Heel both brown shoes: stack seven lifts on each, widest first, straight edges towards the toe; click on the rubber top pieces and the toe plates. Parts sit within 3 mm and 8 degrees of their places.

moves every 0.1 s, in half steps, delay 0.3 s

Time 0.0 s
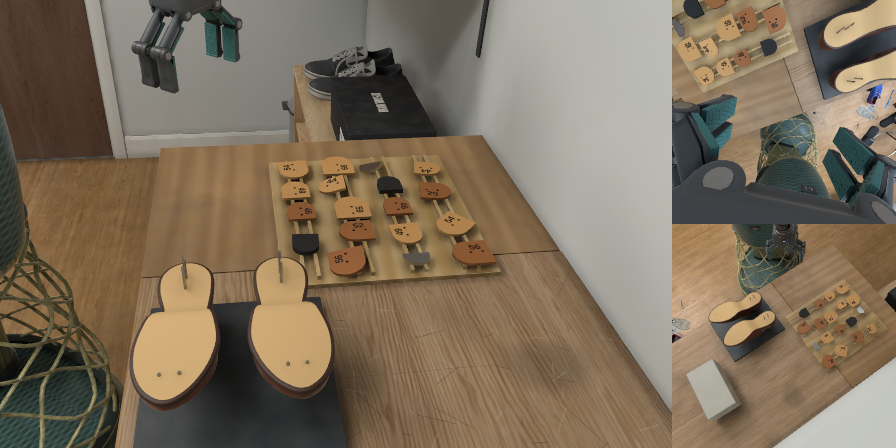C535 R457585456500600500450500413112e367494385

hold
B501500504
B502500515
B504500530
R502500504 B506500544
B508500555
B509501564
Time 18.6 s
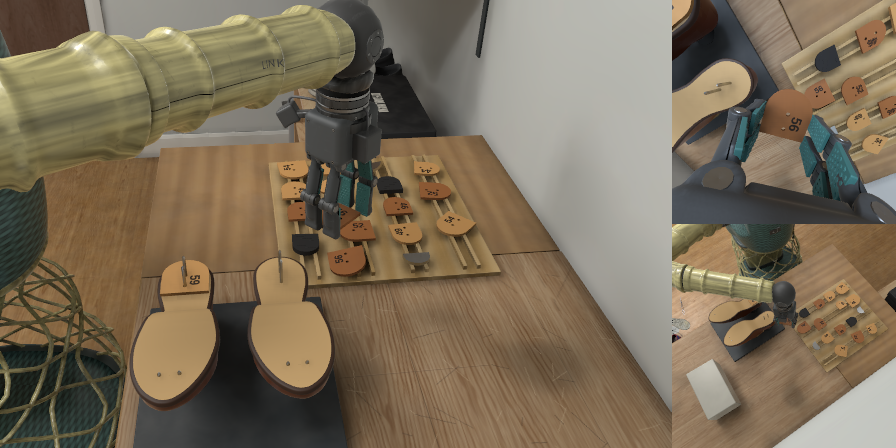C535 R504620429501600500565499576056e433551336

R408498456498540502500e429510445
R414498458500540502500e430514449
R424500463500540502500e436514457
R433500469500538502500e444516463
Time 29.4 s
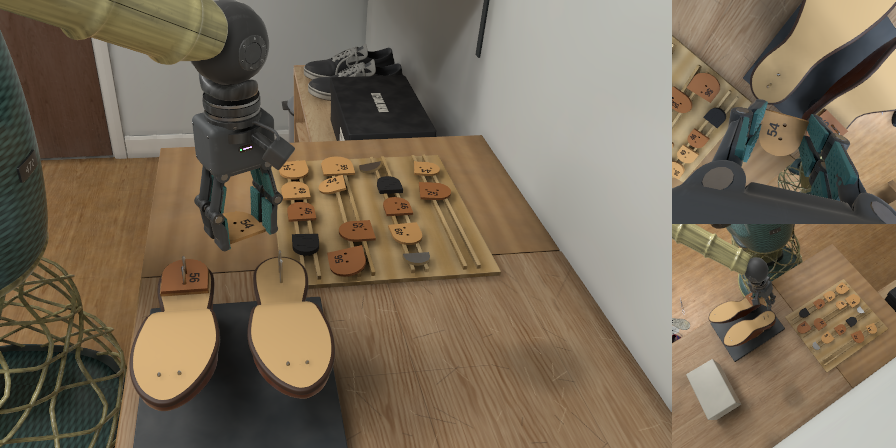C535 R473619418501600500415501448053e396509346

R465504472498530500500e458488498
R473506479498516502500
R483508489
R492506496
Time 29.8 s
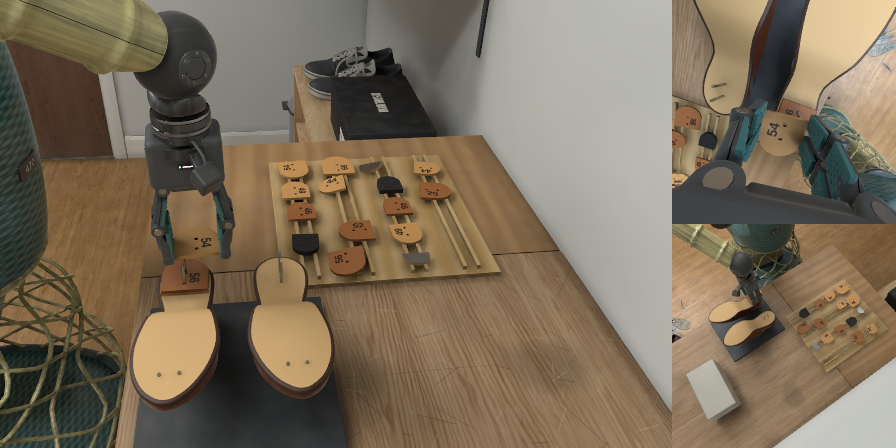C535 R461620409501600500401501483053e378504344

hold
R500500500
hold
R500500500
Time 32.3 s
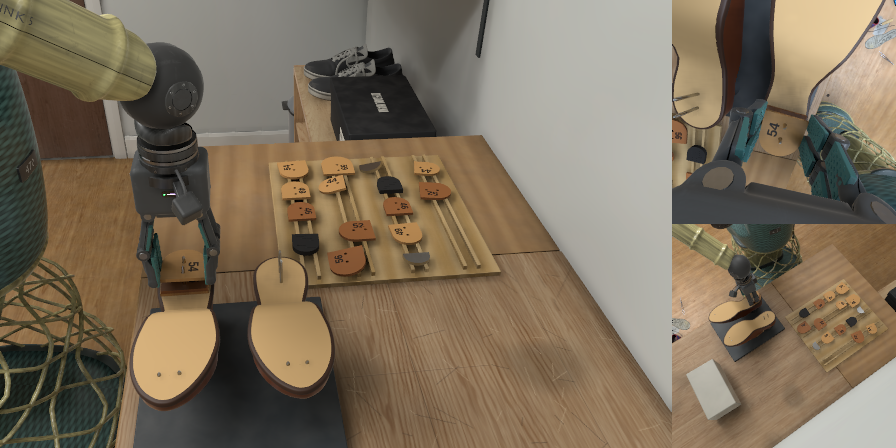C535 R459628408499600500401500486053e381504345

hold
hold
R500500502500500500513
hold
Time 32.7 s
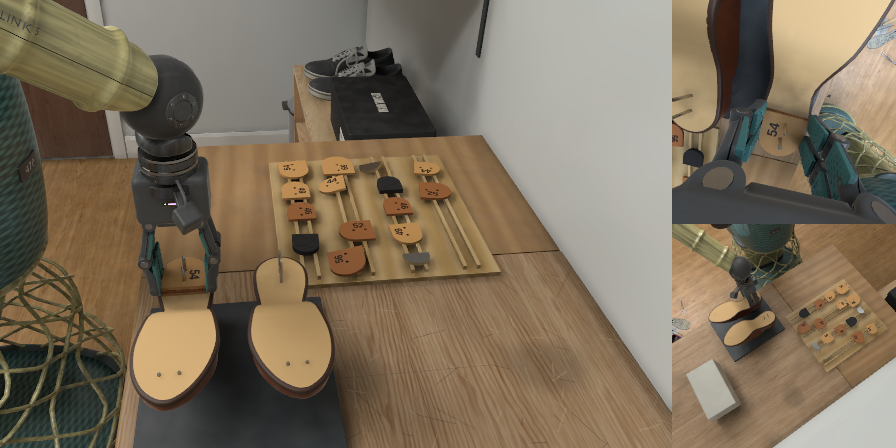C535 R459630408500600500401500486053e382504345

hold
hold
R500498500
R500492500
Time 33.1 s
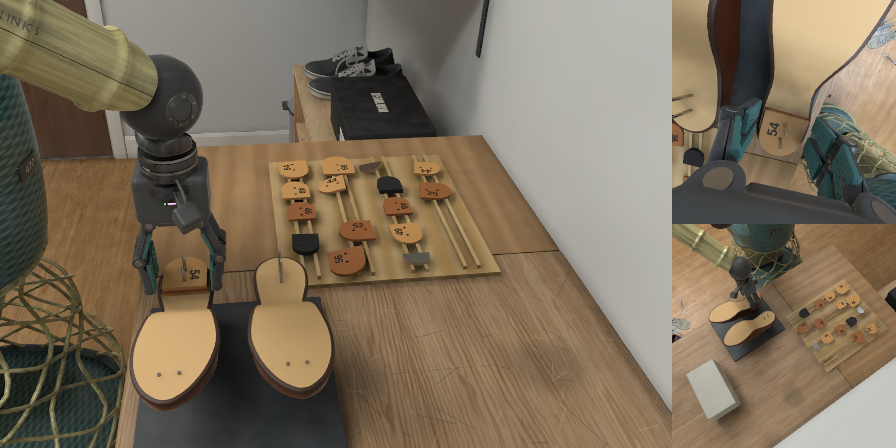C535 R459630408500600500401500486066e382504345

R500482502500500500492
R502466506500498500500e486500495
R508456510500496500500e486500495
R519460519500488500500e504500502
R530470533500476502500e526502509
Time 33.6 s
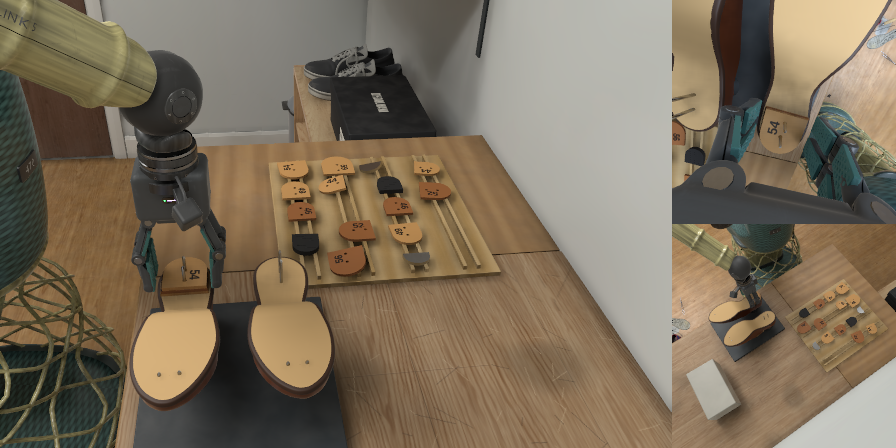C535 R459628408500600500401500486065e381504345

R546484548500468502500e555506519
R557494561500462500500e575508527
R565500571500458500500e588510534
R570502575500458500500e590514540
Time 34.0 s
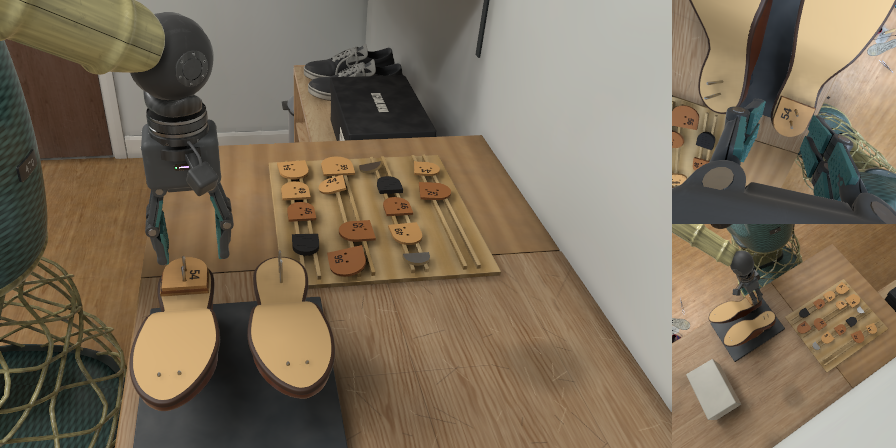C535 R464619414500600500404500473058e386504347

R570506577500458498500e590518544
R570512577502458498500e588522544
R567526573502460500500e590528546
R565540571502460500500e590536548
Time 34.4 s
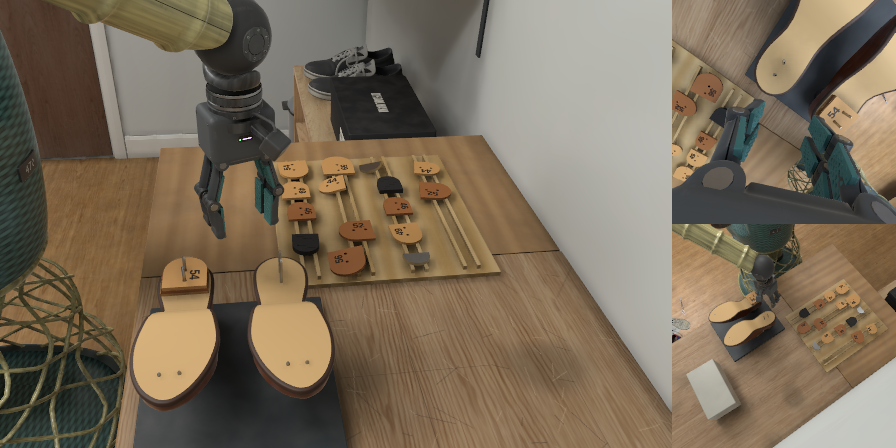C535 R477619427499600499415499448058e401506353

R563550567502458498500e588540546
R561554563502458498500e584544544
R559554563502458498500e580548546
R557554561502458498500e576552545
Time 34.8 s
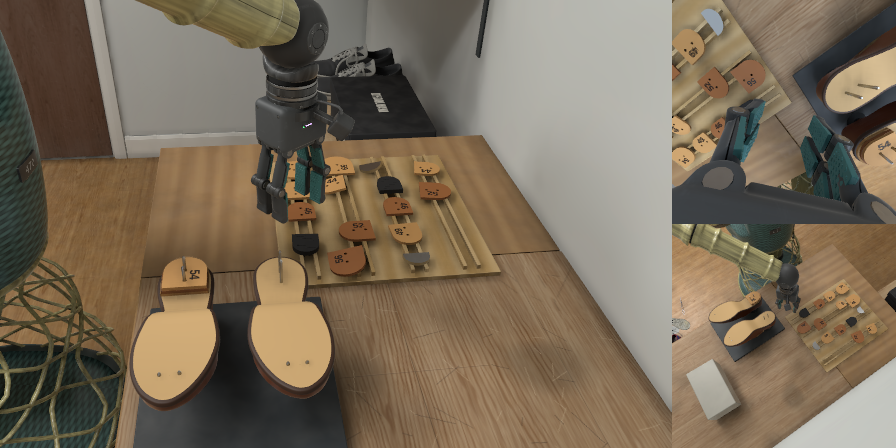C535 R492624443499600500435499424058e421512364

R553550556500458498500e568550539
R546544548500458498500
R538536542502460498500
R534530534502460498500
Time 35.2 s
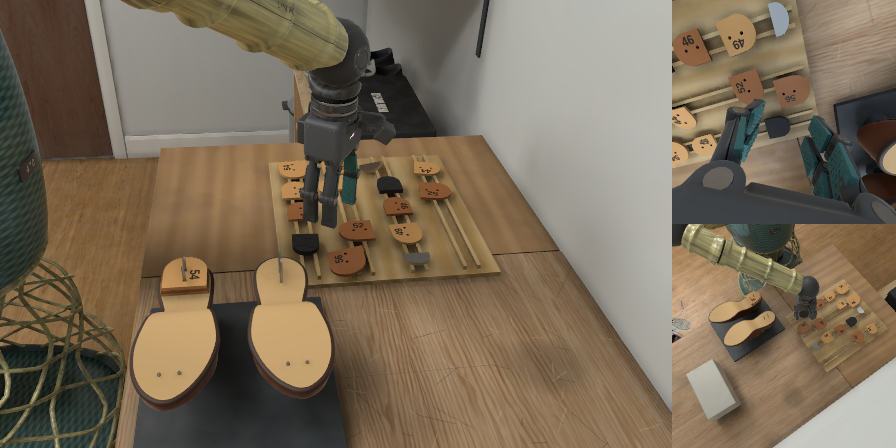C535 R507637458499600500466499406058e443525376

R527524529502460498500e533538513
R521520521500464500500e526536507
R513512513500474500500
R506508510500484498500
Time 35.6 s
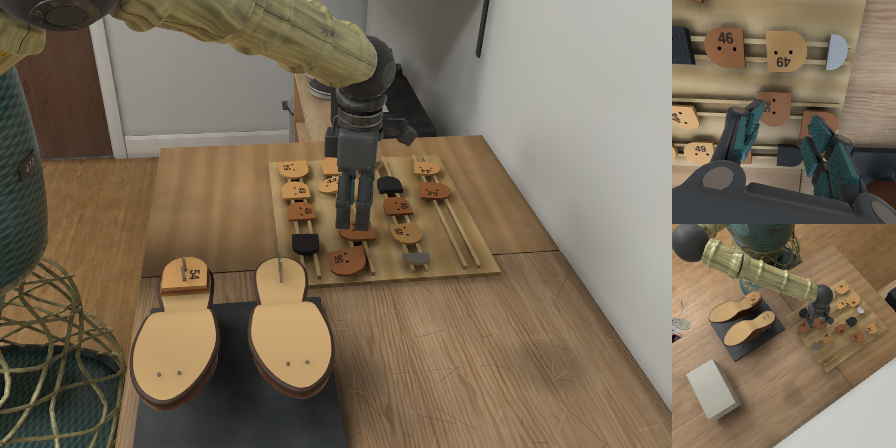C535 R515645467500600500497500400058e452534382

R504502504500492498500
hold
R500500500
hold
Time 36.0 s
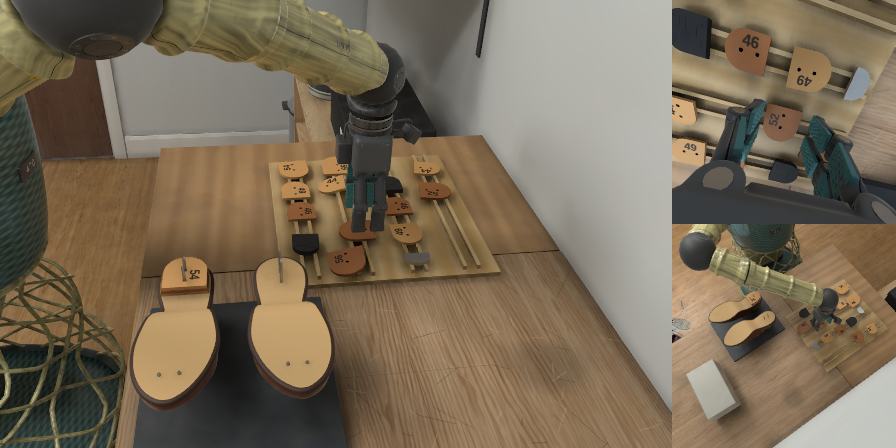C535 R518647470500600500514500401058e455537383

hold
R500508500
R498518502
R498524502
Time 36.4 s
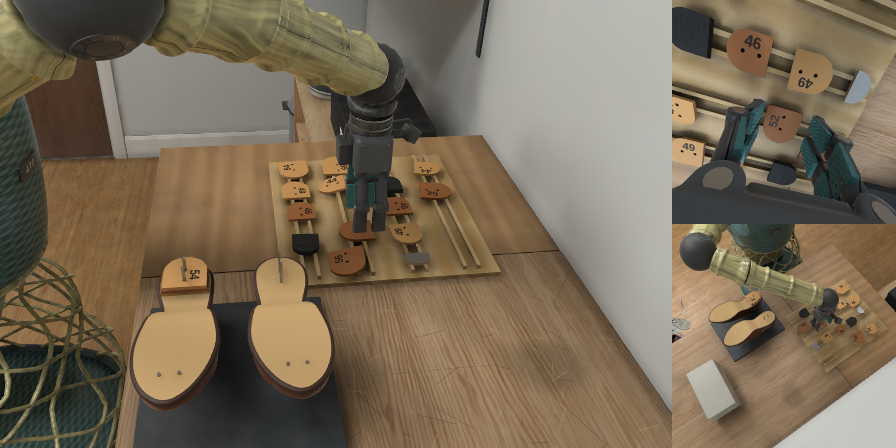C535 R518648470500600500515500401058e455537383

R500524500
R500520500
R500514502
hold
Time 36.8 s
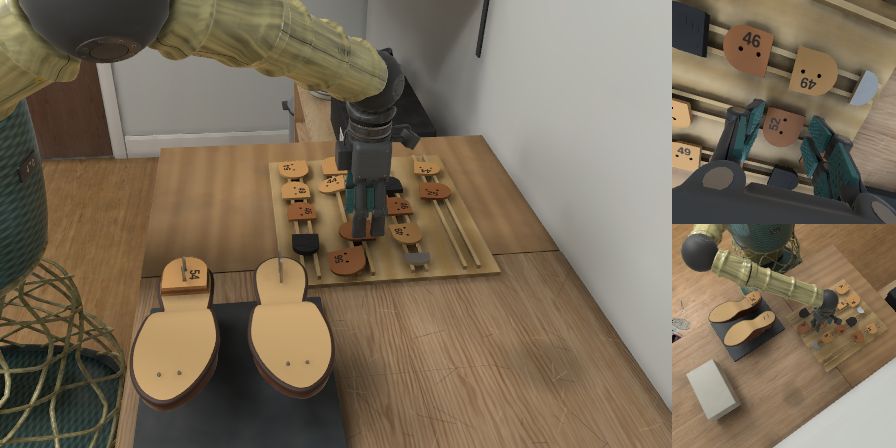C535 R518651470500600500515500401058e456538384

hold
R498500500500500500482
hold
R500500500
